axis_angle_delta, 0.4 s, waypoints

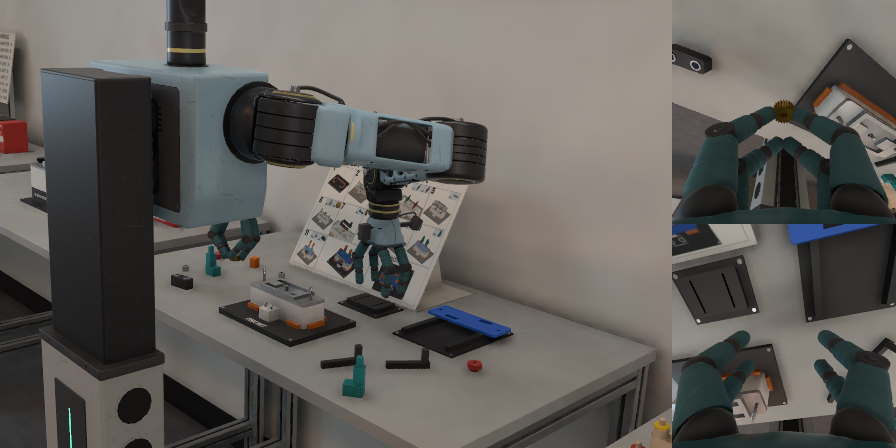R 449 -62 915, 0 0 -100, -17 -98 0, 70, tips 19 -43 131, 19 43 131, -19 43 131, -19 -43 131. L 306 232 928, -18 -9 -98, 51 -86 -1, 15, tips 18 16 131, 19 -16 131, -19 -7 128, -19 6 128. Base. Camera -663 -1141 1422, 66 71 -25, 74 -67 4

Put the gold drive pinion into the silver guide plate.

right position: -0.5 -6.6 -1.2; rotation: 0.00 -0.01 -1.00 44.9; gripper: 7.0; thumb: 0.0 -0.1 0.0; index: 0.0 0.1 0.0; middle: 0.0 0.1 0.0; ring: 0.0 -0.1 0.0
left position: 0.9 -13.0 1.8; rotation: -0.99 0.00 0.14 0.5; gripper: 0.1; thumb: 0.0 -0.6 -0.2; index: 0.0 0.9 -0.4; middle: 0.0 0.2 -0.1; ring: 0.0 -0.1 0.0
base: 0.0 0.0 0.0
